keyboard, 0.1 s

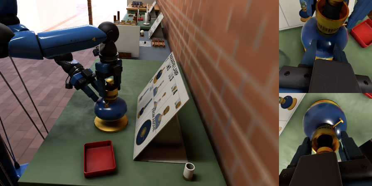R -100 386 679, 0 100 0, -62 0 -78, 70. L -151 430 708, 71 58 -40, -49 0 -87, 40. Base. Camera 1350, 2 50 86, 100 -4 0

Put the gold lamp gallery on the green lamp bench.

R> x23
